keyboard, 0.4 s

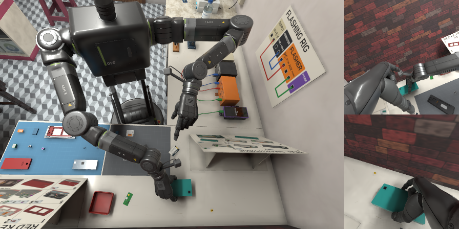R 87 786 -7, 50 87 1, 3 -1 -100, 46, tips 15 5 124, 15 86 125, 6 45 63, -10 43 56, -22 42 51. L 60 560 211, -29 85 -44, -5 45 89, 72, tips 15 12 123, 16 -105 124, 6 -43 75, -10 -40 66, -21 -39 60. Base. Camera 825, 8 90 42, 100 -9 0

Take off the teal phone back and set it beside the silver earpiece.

R> a53 r9 s13 q5 x15 L> x1
